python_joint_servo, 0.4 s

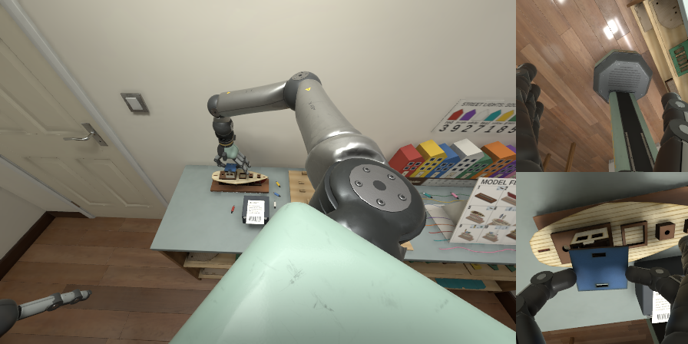R joints 93 54 -111 82 -73 4 -93, 555 -415 161, -1 -1 -100, -86 -52 2, 47, tips 0 -35 131, 23 83 143, 0 30 131, -23 82 143. L joints 124 45 -122 127 -71 15 -103, 432 222 303, 0 0 -100, 0 -100 0, 126, tips 0 76 145, 23 -74 147, 0 -74 147, -23 -74 147. Torso joints 843. Base. Head -51 49. Camera 105 -61 767, 41 -51 -75, -78 -63 0
right.servo_j([1.627, 0.937, -1.943, 1.422, -1.266, 0.077, -1.623])
right.gripper.move(0.047)
right.move_thumb(0.000, -0.035, 0.131)
right.move_index(0.023, 0.083, 0.143)
right.move_middle(0.000, 0.030, 0.131)
right.move_ring(-0.023, 0.082, 0.143)
left.servo_j([2.171, 0.794, -2.130, 2.213, -1.239, 0.261, -1.795])
left.gripper.move(0.126)
left.move_thumb(0.000, 0.076, 0.145)
left.move_index(0.023, -0.074, 0.147)
left.move_middle(0.000, -0.074, 0.147)
left.move_ring(-0.023, -0.074, 0.147)
torso.move(0.843)
base.move(0.000, 0.000, 0.000)
head.move(-0.889, 0.850)

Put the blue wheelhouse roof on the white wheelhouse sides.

right.servo_j([1.620, 0.899, -1.957, 1.362, -1.251, 0.095, -1.729])
right.gripper.move(0.033)
right.move_thumb(0.000, -0.031, 0.130)
right.move_middle(0.000, 0.024, 0.130)
head.move(-0.887, 0.850)
